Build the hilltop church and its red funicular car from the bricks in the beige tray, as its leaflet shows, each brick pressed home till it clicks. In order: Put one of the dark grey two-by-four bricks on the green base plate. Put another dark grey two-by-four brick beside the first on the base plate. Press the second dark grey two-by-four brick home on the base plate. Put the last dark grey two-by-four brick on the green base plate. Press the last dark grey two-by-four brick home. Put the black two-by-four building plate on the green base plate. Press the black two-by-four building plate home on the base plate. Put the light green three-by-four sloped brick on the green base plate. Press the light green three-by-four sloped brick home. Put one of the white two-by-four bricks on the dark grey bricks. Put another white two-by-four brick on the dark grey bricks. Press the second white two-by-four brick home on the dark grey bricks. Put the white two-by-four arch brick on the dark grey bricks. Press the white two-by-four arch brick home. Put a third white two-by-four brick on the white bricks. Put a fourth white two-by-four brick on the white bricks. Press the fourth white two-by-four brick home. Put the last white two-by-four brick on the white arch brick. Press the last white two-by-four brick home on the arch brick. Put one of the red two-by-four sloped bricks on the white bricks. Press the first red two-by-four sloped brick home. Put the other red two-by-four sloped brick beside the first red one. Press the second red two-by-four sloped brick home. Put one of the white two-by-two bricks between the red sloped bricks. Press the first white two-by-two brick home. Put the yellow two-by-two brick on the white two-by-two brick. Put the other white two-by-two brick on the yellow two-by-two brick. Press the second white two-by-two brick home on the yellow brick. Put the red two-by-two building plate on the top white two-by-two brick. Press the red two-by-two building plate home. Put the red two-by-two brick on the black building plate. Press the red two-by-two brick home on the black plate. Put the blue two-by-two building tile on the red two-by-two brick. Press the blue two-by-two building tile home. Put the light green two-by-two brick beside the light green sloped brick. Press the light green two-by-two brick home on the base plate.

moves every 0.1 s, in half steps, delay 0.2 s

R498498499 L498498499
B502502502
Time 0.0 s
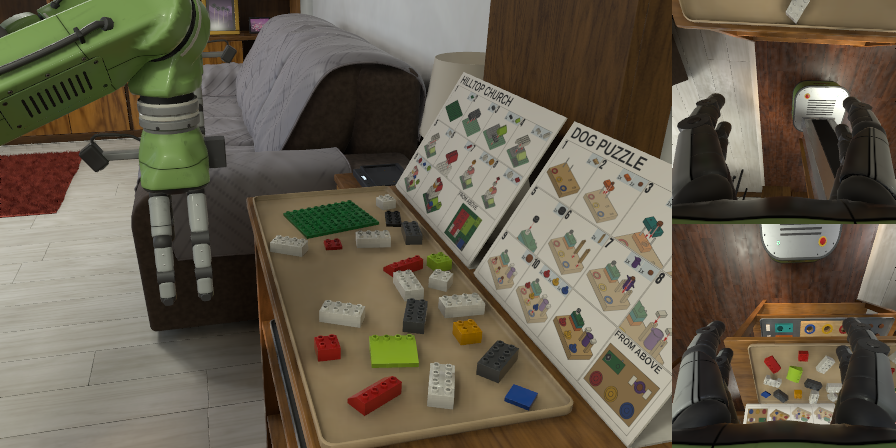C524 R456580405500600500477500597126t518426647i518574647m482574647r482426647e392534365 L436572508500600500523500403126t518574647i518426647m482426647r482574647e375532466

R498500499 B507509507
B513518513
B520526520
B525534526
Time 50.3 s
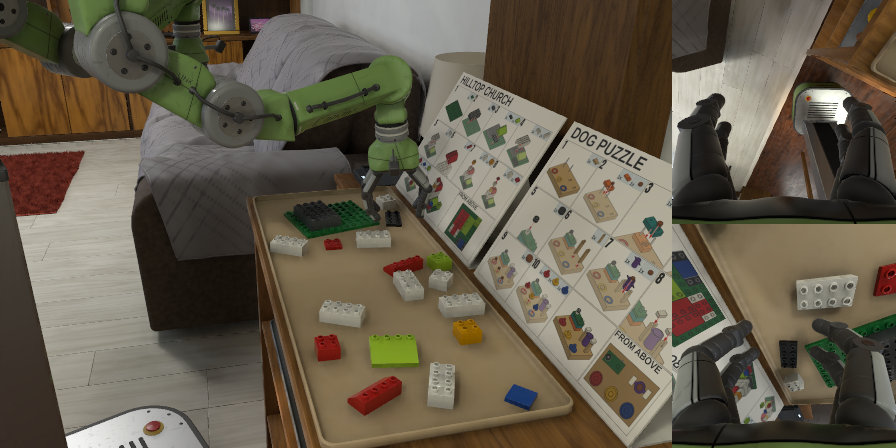C524 R529617527511599510401510505070t519456646i518542647m482542647r482457647e456557480 L416584610500600500556500417126t518574647i518426647m482426647r482574647e374545550

hold
R498500500
R496508500
R494516500500498500500
R496516500
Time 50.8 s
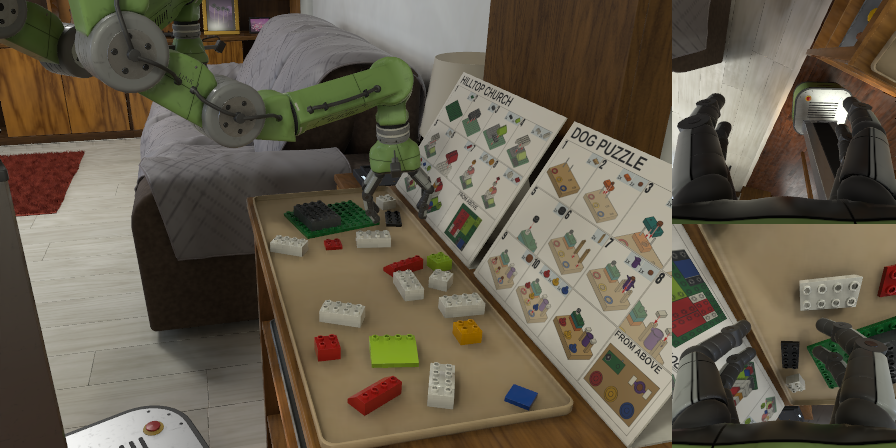C524 R529617527511599510401510505072t519456646i518544647m482544647r482456647e456557480 L416584610500600500556500417126t518574647i518426647m482426647r482574647e374545550

R498512498
R498508498
R498504498
R496500490
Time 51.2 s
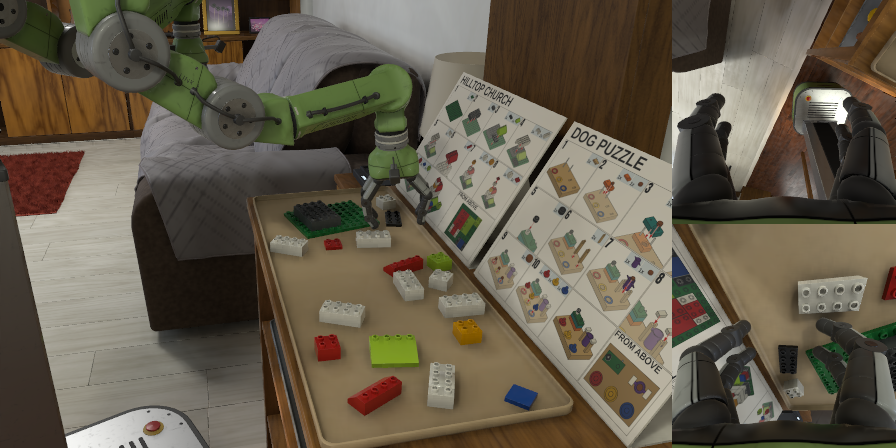C524 R528621527510599510401510504072t519456646i518544647m482544647r482456647e456558480 L416584610500600500556500417126t518574647i518426647m482426647r482574647e374545550

R494498478
R492498468
R492498462
R494500466
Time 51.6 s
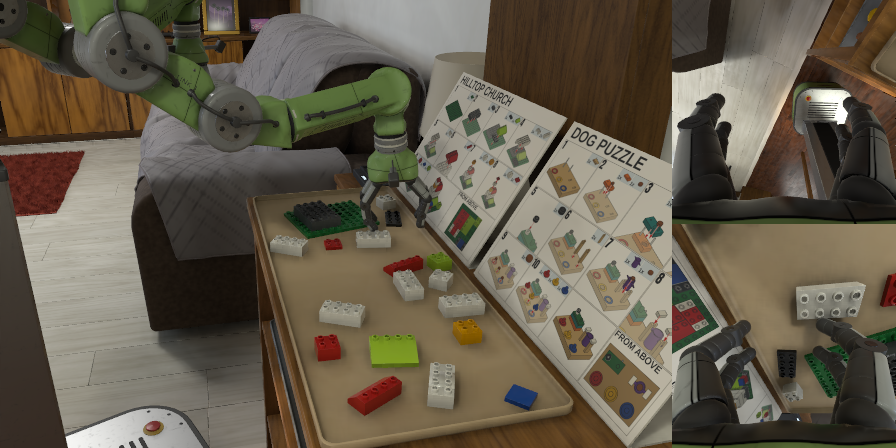C524 R527621524511599510401510504072t519456646i518544647m482544647r482456647e454559477 L416584611500600500556500417126t518574647i518426647m482426647r482574647e374545550

R494500476
R496492488
R500484500
R502474504
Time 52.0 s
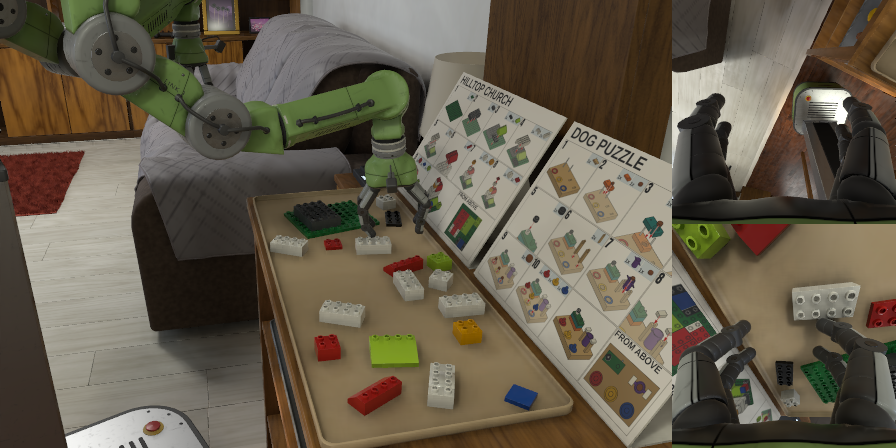C524 R526621518511599510401510504072t519456646i518544647m482544647r482456647e451560475 L416584610500600500556500417126t518574647i518426647m482426647r482574647e374545550

R500472502
R498482498
R498492498
hold
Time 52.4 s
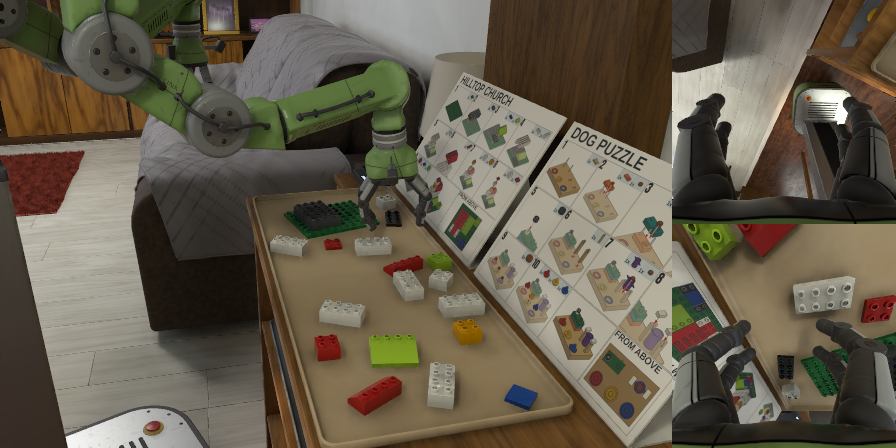C524 R526616519511599510401510504072t519456646i518544647m482544647r482456647e452559475 L416584611500600500556500417126t518574647i518426647m482426647r482574647e374545550

hold
R498500506494492504500
R498498514488480508500
R496498524480462512500
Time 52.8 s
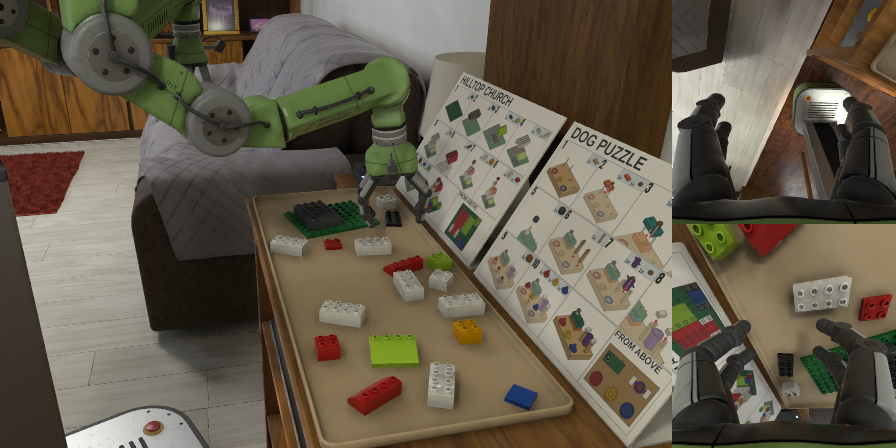C524 R526616519510599510401510503072t519456646i518544647m482544647r482456647e453558476 L416584610500600500556500417126t518574647i518426647m482426647r482574647e374545550

R494500534470448516500
R494498542462440516500
R494496546458436512500
R490498544458438506500
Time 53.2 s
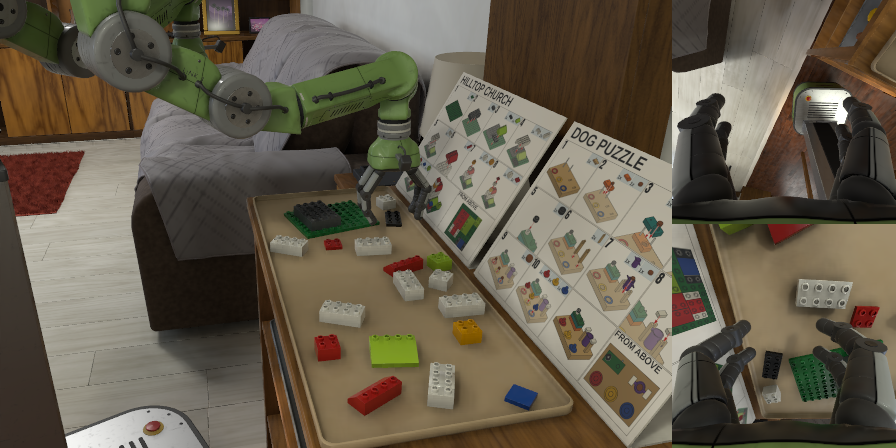C524 R525616525499600492404497471072t519456646i518544647m482544647r482456647e464549488 L416584610500600500556500417126t518574647i518426647m482426647r482574647e374545550

R490498538462444502500
R490498526472458498500
R492498516482474498500
R496500506492486498500
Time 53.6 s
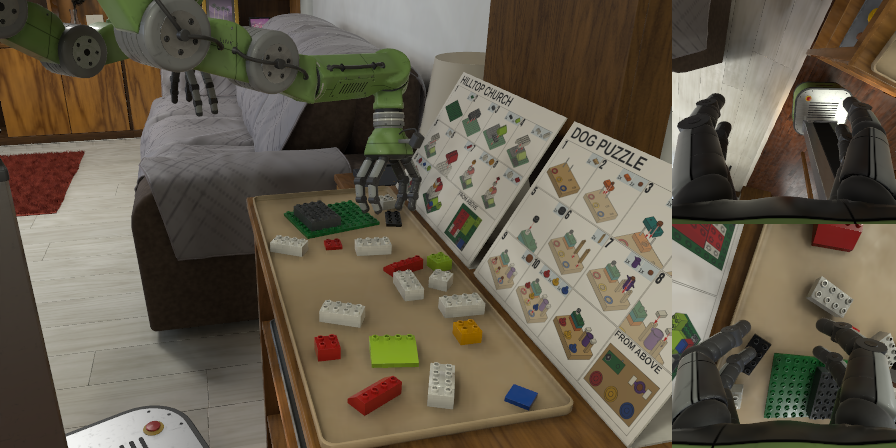C524 R524616533504593463426477436072t519456646i518544647m482544647r482456647e468539504 L416584611500600500556500417126t518574647i518426647m482426647r482574647e374545550

hold
hold
hold
R500516498
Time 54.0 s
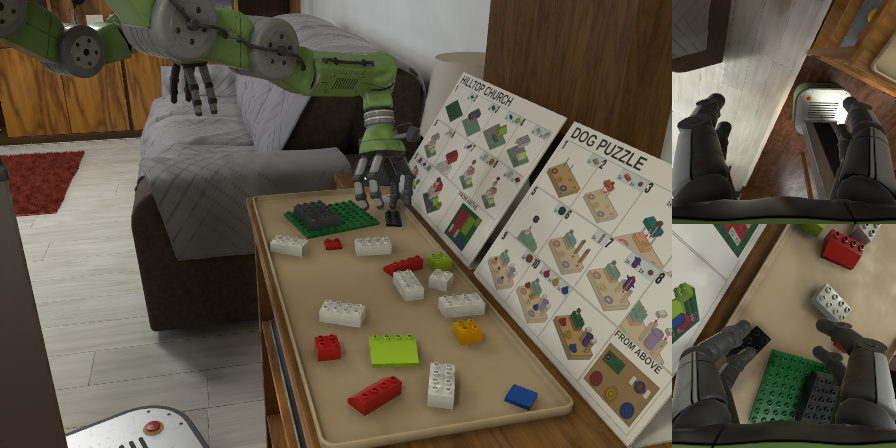C524 R524616535508590458432474431072t519456646i518544647m482544647r482456647e468538507 L416584611500600500556500417126t518574647i518426647m482426647r482574647e374545550

R500530498
R500526498
R500514496
R498508486
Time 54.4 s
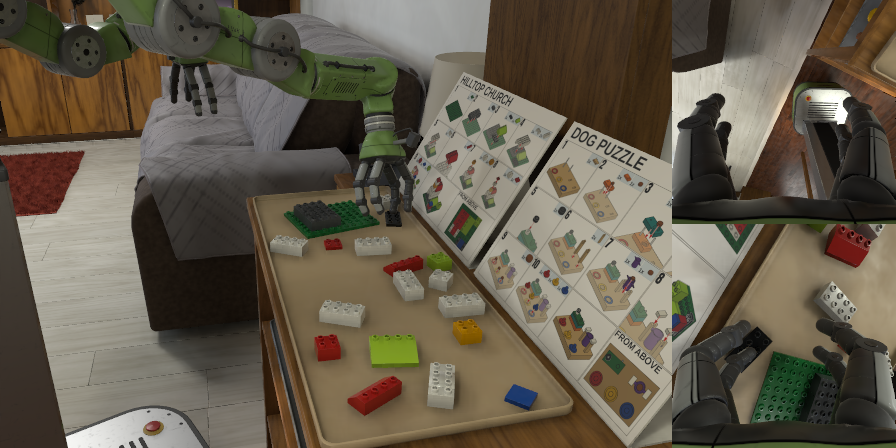C524 R524620535508590458432474431072t519456646i518544647m482544647r482457646e469538508 L416584611500600500556500417126t518574647i518426647m482426647r482574647e374545550

R496506472
R496508454r500496501
R495506444
R495504436r500497501
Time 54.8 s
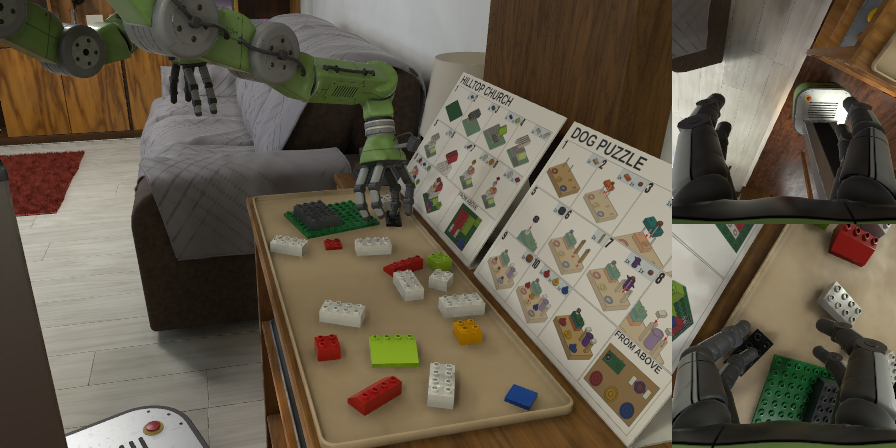C524 R524621532509591459432476431072t519456646i518544647m482544647r482457646e467542503 L416584611500600500556500417126t518574647i518426647m482426647r482574647e374545550

R495504436
R495506448496502502500e492504474 Le502502502
R496506462r500502501
R488508474r500504501
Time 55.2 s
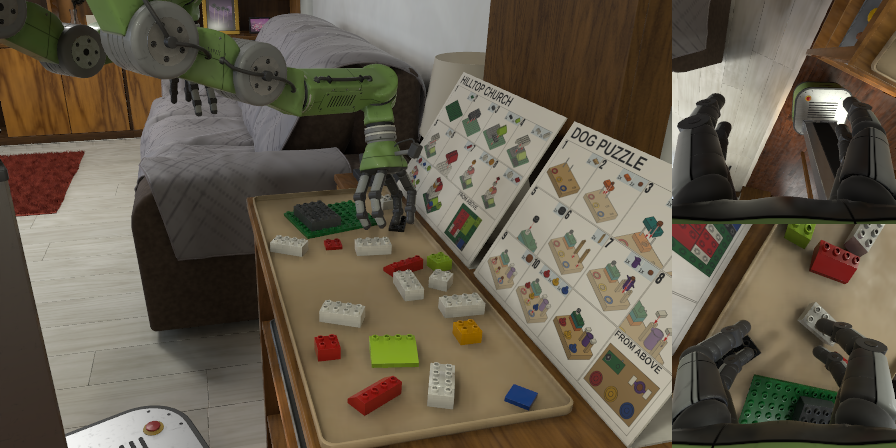C524 R524621521509591460432476430072t519456646i518544647m482544647r482452646e462546494 L416584611500600500556500417126t518574647i518426647m482426647r482574647e374545550

R480508476
R470508472r500509501
R464510470r500513501
R466510474r500514501
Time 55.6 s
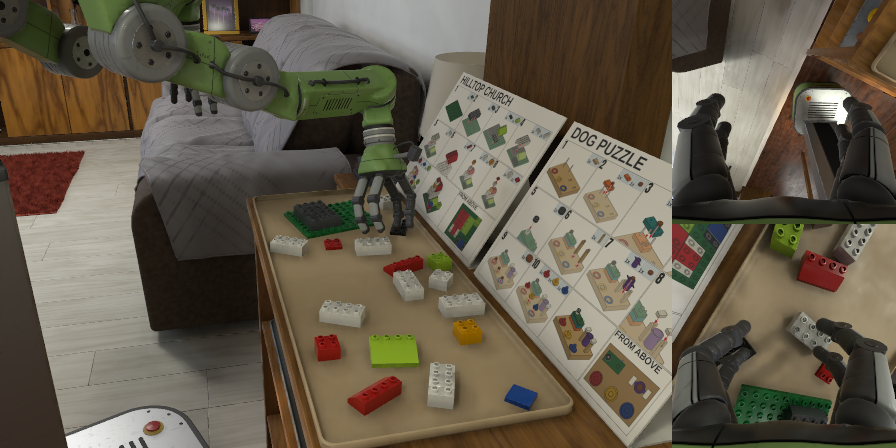C524 R522620517510591460432477431072t519456646i518544647m482544647r482446646e458548491 L416584611500600500556500417126t518574647i518426647m482426647r482574647e374545550

R472508480r500515501
R482498488r500515501
R494488494r500513500
R500474500r500504500
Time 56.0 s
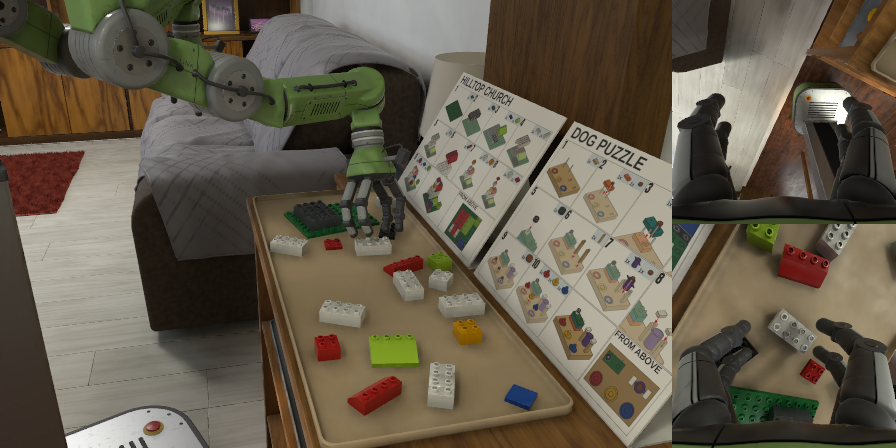C524 R516620513509591460431477431072t519456646i518544647m482544647r482455647e454549487 L416584610500600500556500417126t518574647i518426647m482426647r482574647e374545550

R500470500r500495500
R498480498r500493500
Rr500494500
hold
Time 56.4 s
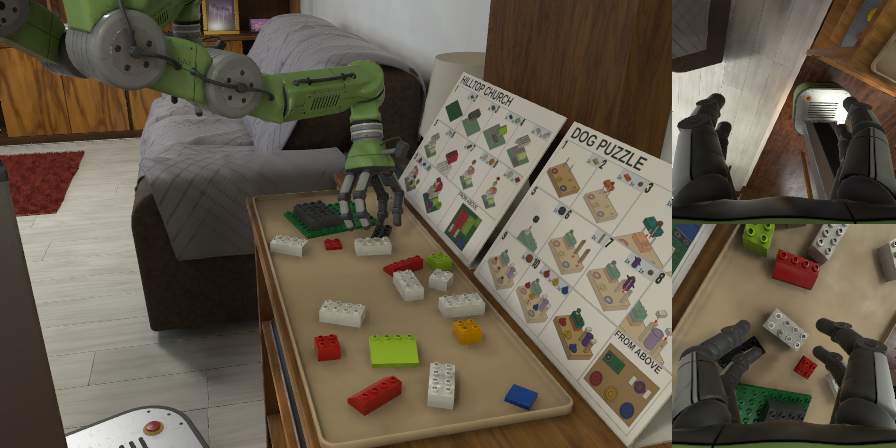C524 R516616513508591459432475431072t519456646i518544647m482544647r482461647e454547487 L416584611500600500556500417126t518574647i518426647m482426647r482574647e374545550

hold
hold
hold
R502498502506508500500
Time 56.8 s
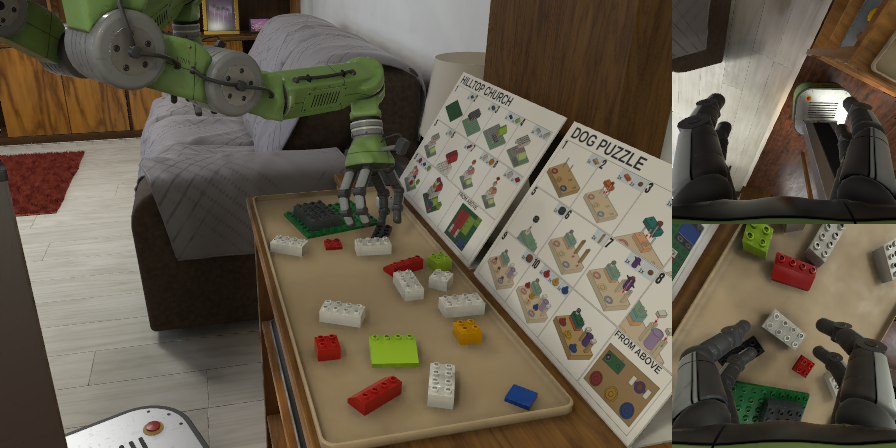C524 R516615513508591458432474431072t519456646i518544647m482544647r482457647e455547488 L416584611500600500556500417126t518574647i518426647m482426647r482574647e374545550

R508498506512520500500
R520498514522536502500
R526498520530550500500
R532498524536558496500
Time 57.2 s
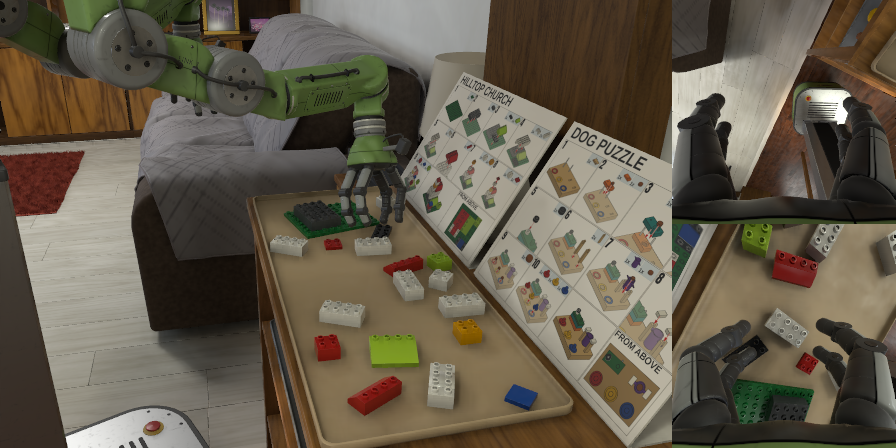C524 R517615514504593463425478438072t519456646i518544647m482544647r482456647e458547488 L416584611500600500556500417126t518574647i518426647m482426647r482574647e374545550

R532498526540562492500
R530498526540564488500
R530498526538566482500
R528504526534562478500
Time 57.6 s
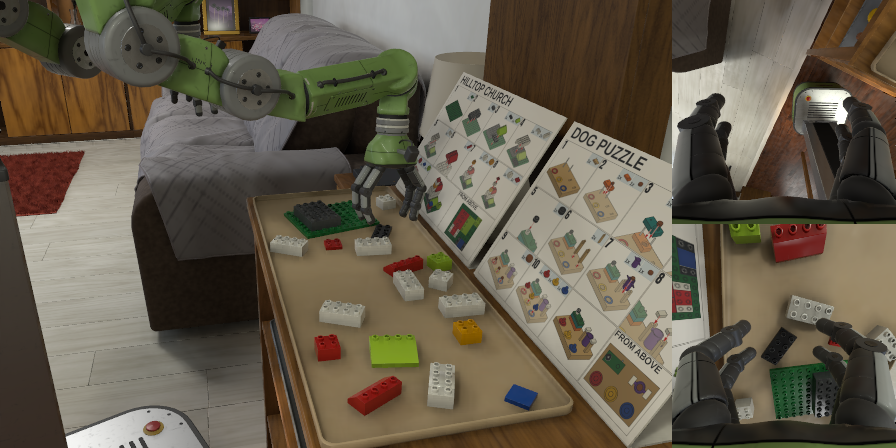C524 R525615521497599490404495473072t519456646i518544647m482544647r482456647e462550484 L416584611500600500556500417126t518574647i518426647m482426647r482574647e374545550

R522508524528556478500
R516512518520540482500
R508512512512524488500
R502508504506512494500
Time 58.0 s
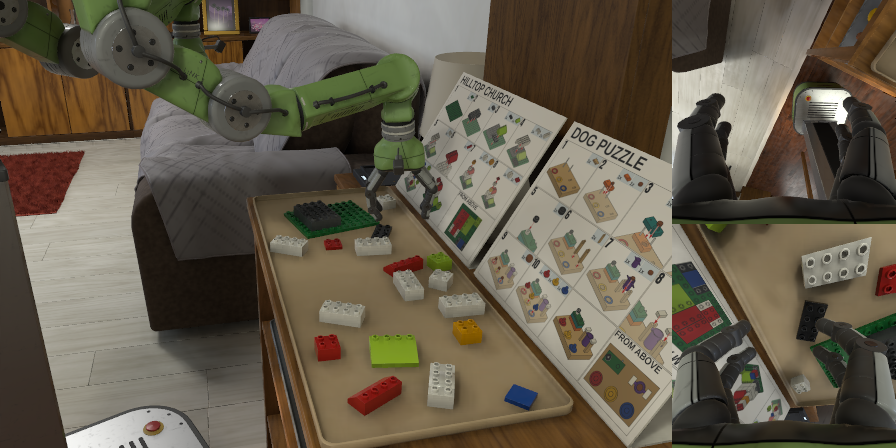C524 R531616527513599511402511518072t519456646i518544647m482544647r482456647e457557480 L416584610500600500556500417126t518574647i518426647m482426647r482574647e374545550

R500502500
hold
hold
R496516498
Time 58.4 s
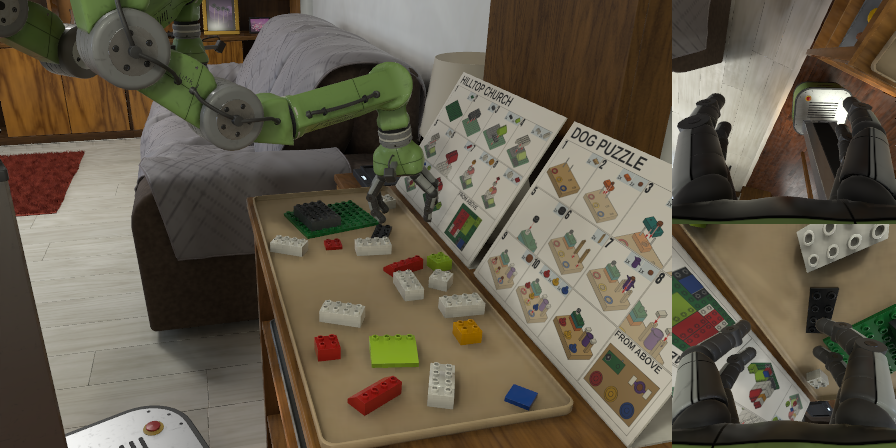C524 R532618528517598513404513526072t519456646i518544647m482544647r482456647e456558479 L416584610500600500556500417126t518574647i518426647m482426647r482574647e374545550

R496530498500500498500
R498524498
R500512496
R502506492
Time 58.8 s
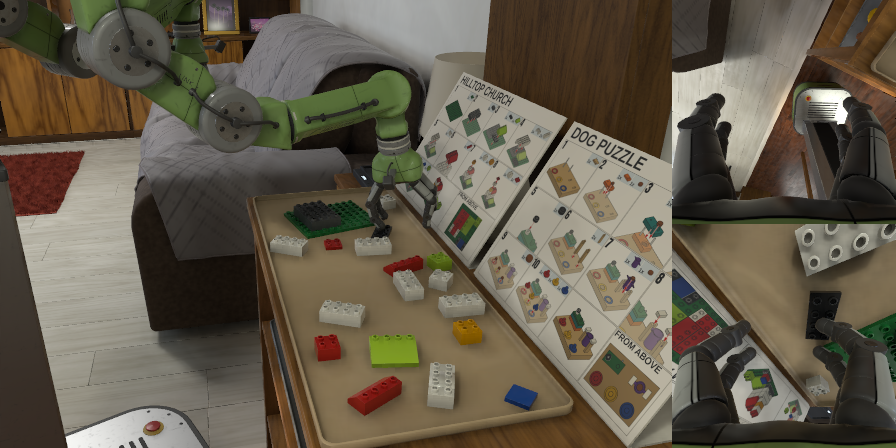C524 R532623528518598513404514526072t519456646i518544646m482544647r482456647e455559479 L416584610500600500556500417126t518574647i518426647m482426647r482574647e374545550

R504506486
R508506480
R512506476
R512506476i500497501
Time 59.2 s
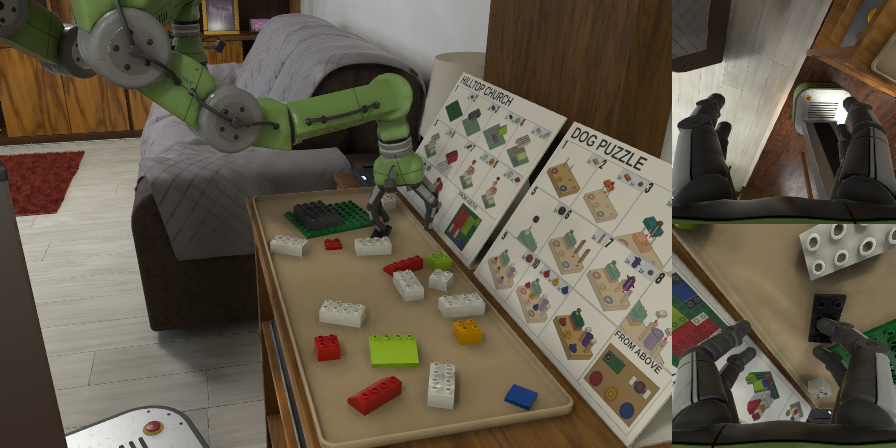C524 R533623527518597513404514526075t519456646i518547646m482544647r482456647e456559479 L416584611500600500556500417126t518574647i518426647m482426647r482574647e374545550

R508506480i500493501
R504500486498498498500i500490501
R500488492i500487501
R498474500
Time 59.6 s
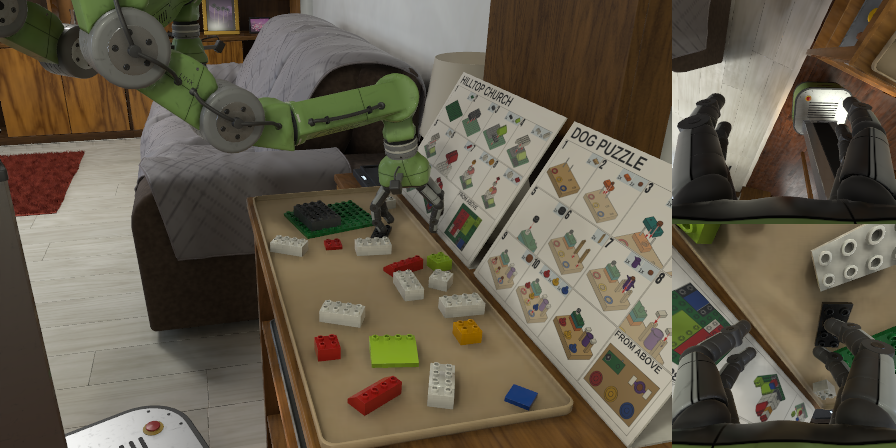C524 R535622524517598513404513526076t519456646i518548646m482544647r482456647e457558478 L416584611500600500556500417126t518574647i518426647m482426647r482574647e374545550

R498468500i500499500
R498478498i500502500
Ri500503500
hold
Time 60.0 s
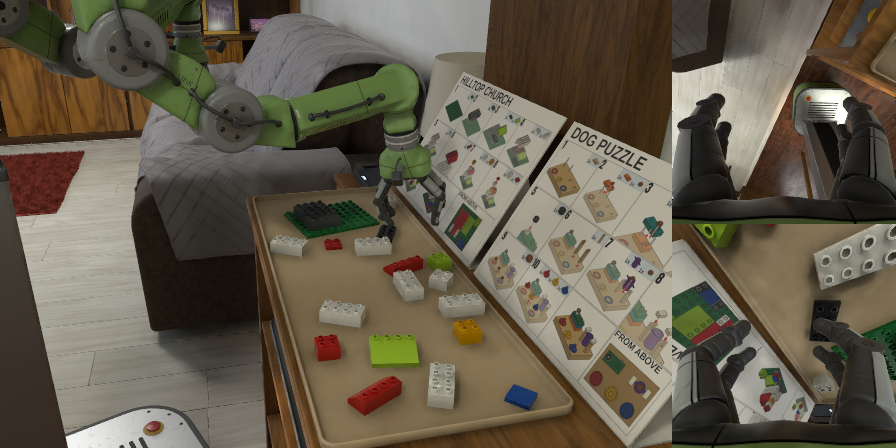C524 R535617523518597513404514526070t519456646i518542647m482544647r482456647e456558478 L416584610500600500556500417126t518574647i518426647m482426647r482574647e374545550

hold
R498500498500508500500
R496500496500518502500
R494498492498536502500
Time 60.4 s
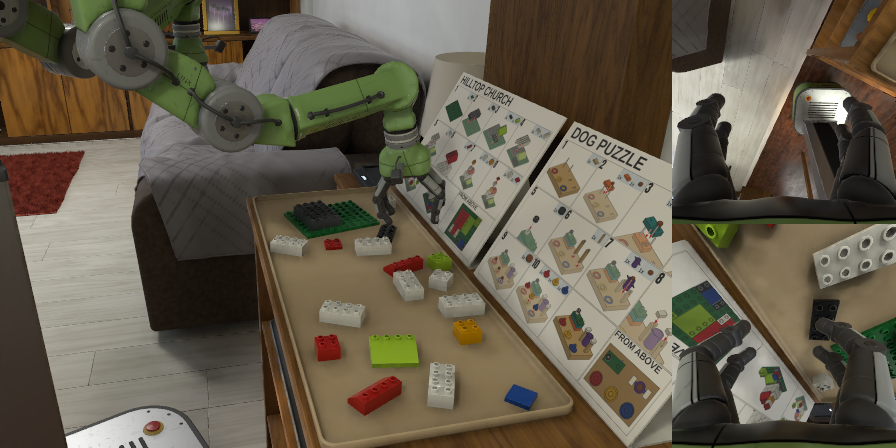C524 R535617523518598513405514528072t519456646i518544647m482544647r482456647e456558478 L416584610500600500556500417126t518574647i518426647m482426647r482574647e374545550

R492498490496552502500
R490498488496562504500
R490498486498568506500
R492500486498566506500
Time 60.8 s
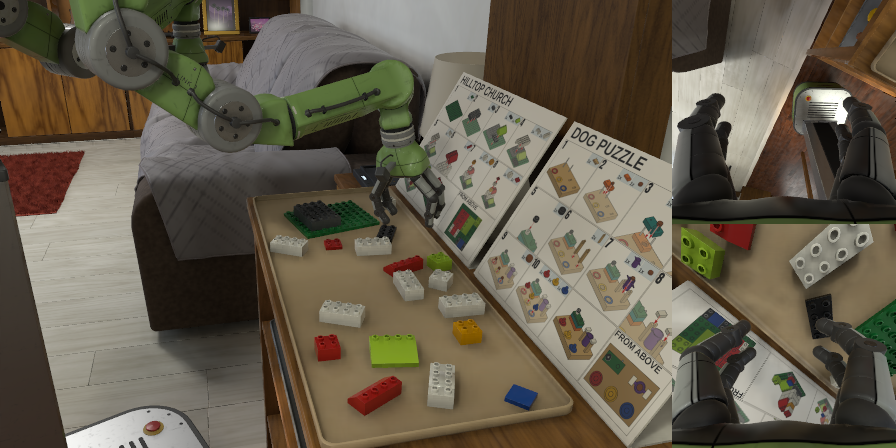C524 R533617521519598504421513560072t519456646i518544647m482544647r482456647e456558479 L416584610500600500556500417126t518574647i518426647m482426647r482574647e374545550

R494502490498558506500
R494504492500542504500
R494508494500526502500
hold
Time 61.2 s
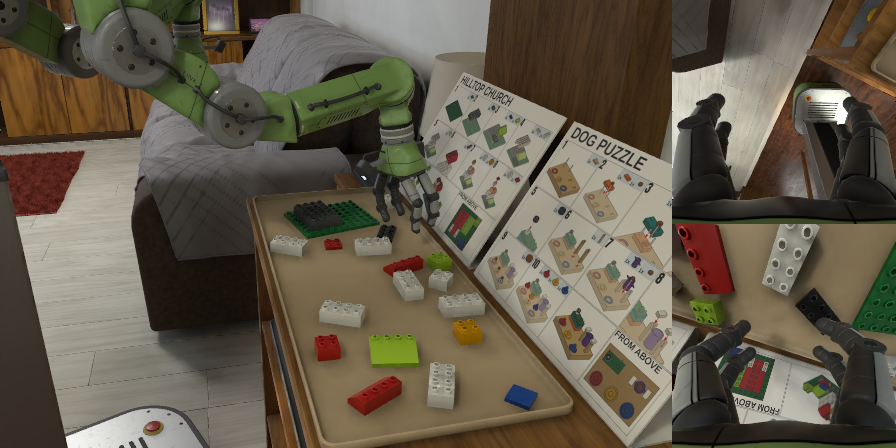C524 R532618519515599496452511587072t519456646i518544647m482544647r482456647e457557480 L416584611500600500556500417126t518574647i518426647m482426647r482574647e374545550

R498500498500502500500
hold
hold
R500514500
R500530500
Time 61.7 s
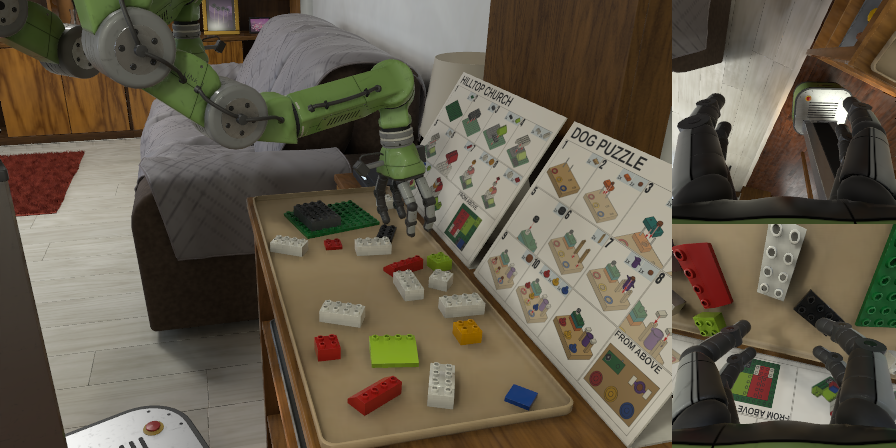C524 R532619518514599495457511590072t519456646i518544647m482544647r482456647e457557480 L416584610500600500556500417126t518574647i518426647m482426647r482574647e374545550

R498526498
R498512498
R500506490500500500500
R504506480
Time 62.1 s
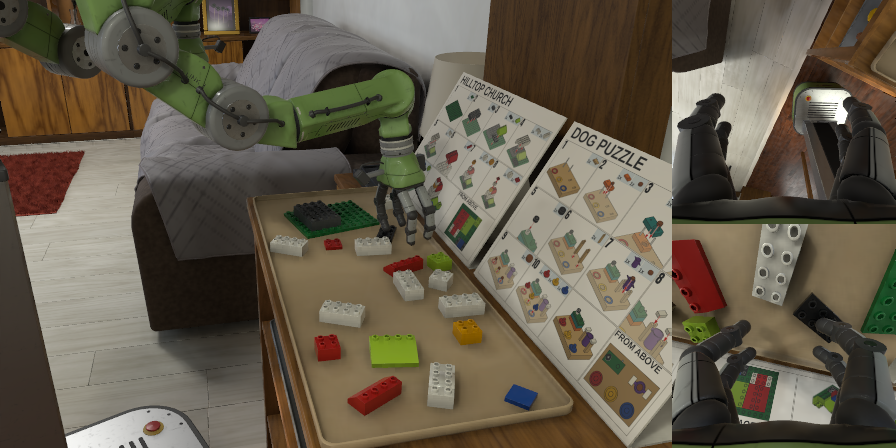C524 R532623519514599495457511590072t519456646i518543646m482544647r482456647e457558481 L416584611500600500556500417126t518574647i518426647m482426647r482574647e374545550

R504506476
R504504476
R502494484i500494501
R498484494i500492501
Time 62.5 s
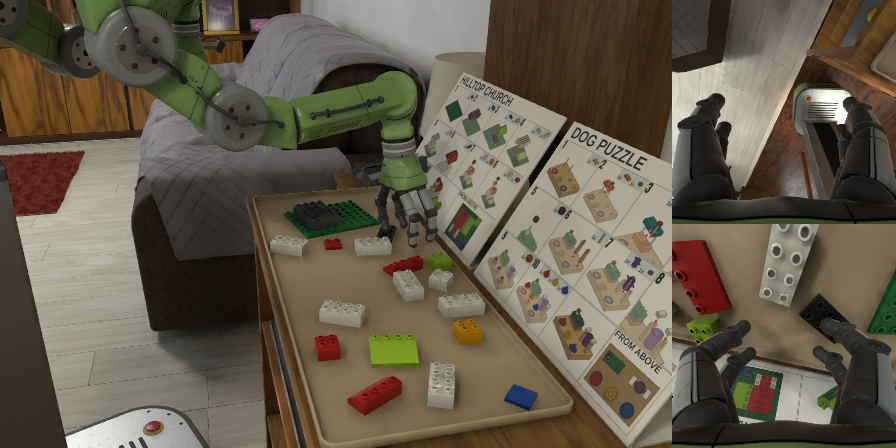C524 R533623516513599496457510590078t519456646i518550646m482544647r482456647e458558479 L416584611500600500556500417126t518574647i518426647m482426647r482574647e374545550

R498474500i500494500
R498468502i500499500
R498478500
hold
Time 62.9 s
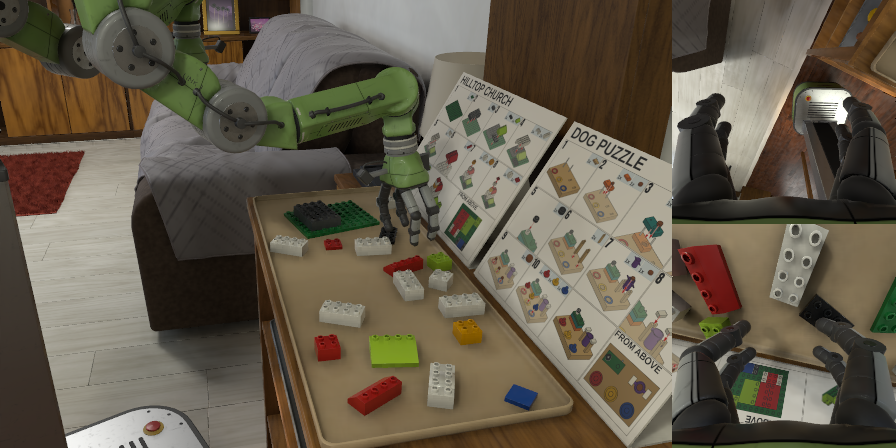C524 R533619515514599495457510590071t519456646i518542647m482544647r482456647e457558479 L416584610500600500556500417126t518574647i518426647m482426647r482574647e374545550

Ri500501500
hold
R498500500500498500500t500503496i500498496m500497496r500502496
R496498502500490502500t500508491i500492489m500492489r500508489
R492498506502480504500t500511487i500489485m500489485r500511485
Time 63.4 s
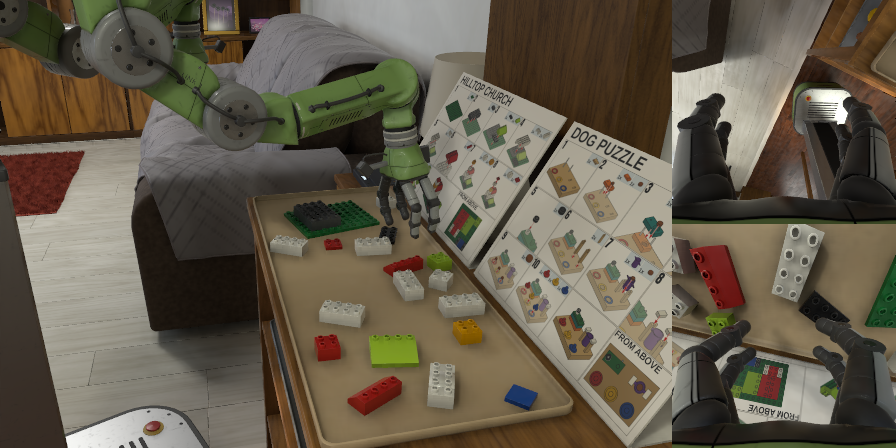C524 R533618515514599495457511590071t519456646i518543647m482543646r482457647e457558479 L416584610500600500556500417126t518574647i518426647m482426647r482574647e374545550

R486500512502462506500t500511488i500490488m500490488r500510488
R480502518500446508500t500508498i500496501m500495501r500505501
R476508522500434510500t500494505i500501498m500500498r500500498
R476516524500428512500t500495501i500499498m500499498r500501498
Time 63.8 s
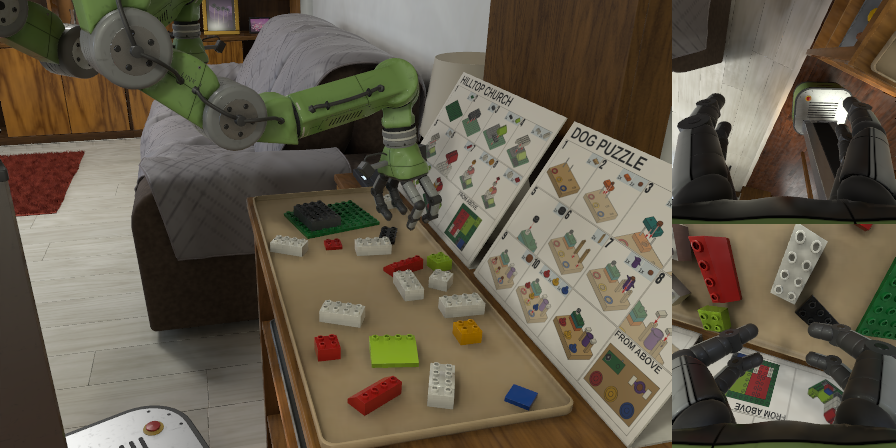C524 R530618518510599499433508574044t519471633i518530633m482530632r482470633e457557479 L416584610500600500556500417126t518574647i518426647m482426647r482574647e374545550

R478524522498430512500t500500495i500499496
R478528520496438510500t500505494i500499499r500501499
R484524516498454506500t500503499i500496499m500497499r500503499
R488516510500472504500t500506499i500488496m500488496r500512496
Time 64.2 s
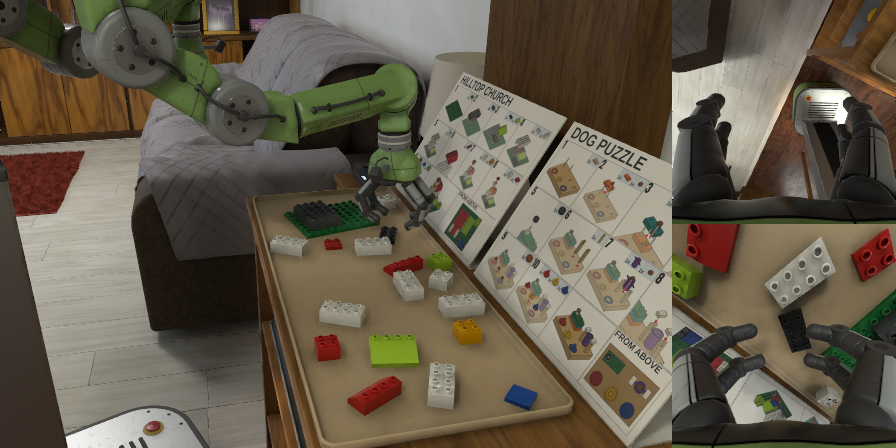C524 R526623522502600500407502536046t519467632i518530631m482529631r482471631e459556482 L416584610500600500556500417126t518574647i518426647m482426647r482574647e374545550

R494506502500488502500t500500499i500501500m500501500r500499500
Rt500500499i500504501m500504501r500496501
hold
hold
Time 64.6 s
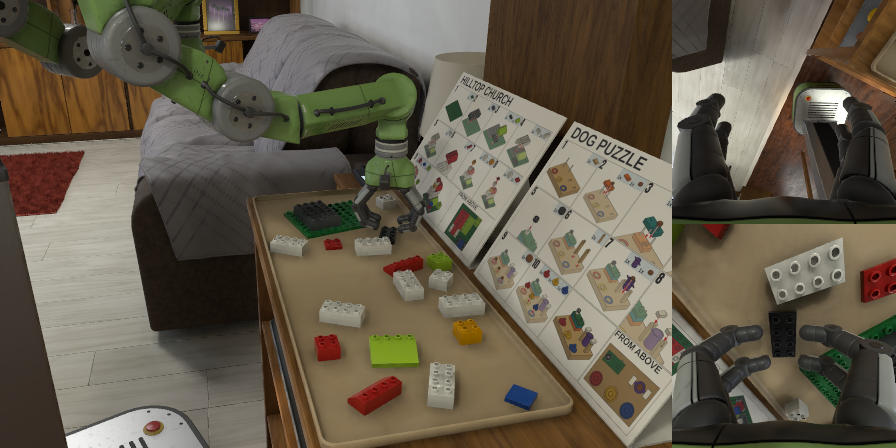C524 R524626525499600500402499518038t519471631i518525629m482525629r482475630e459555483 L416584611500600500556500417126t518574647i518426647m482426647r482574647e374545550

R500506500500500498500
R500516500
R500518498
R500514498
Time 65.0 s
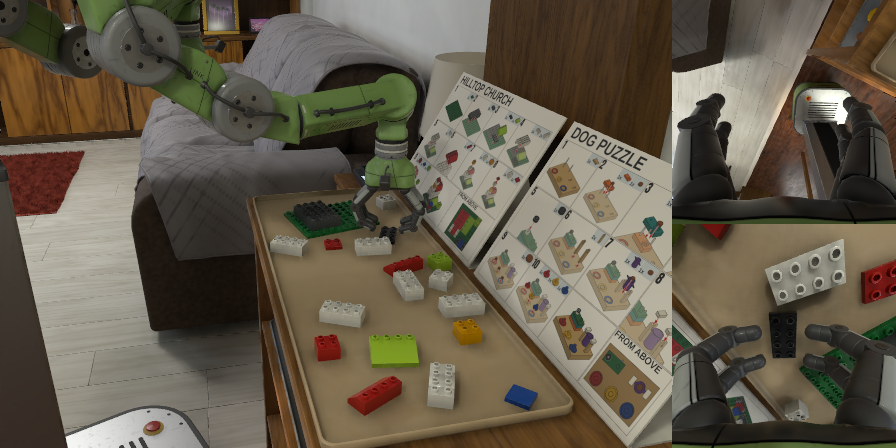C524 R524627525500600500402500518042t519471631i518529630m482529630r482471631e459556483 L416584610500600500556500417126t518574647i518426647m482426647r482574647e374545550

R500508498
R498504498
hold
hold
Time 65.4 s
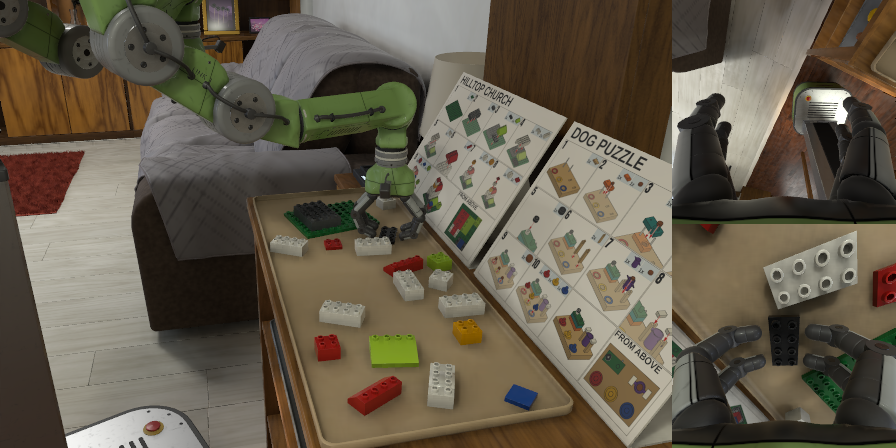C524 R524630524500600500402500518042t519471631i518529630m482529630r482471631e460556483 L416584610500600500556500417126t518574647i518426647m482426647r482574647e374545550

R498500500
Rt500505500i500497500m500498500r500503500
Rt500507500i500495500m500495500r500505500
Ri500495500r500505500
Ri500495500m500495500r500505500
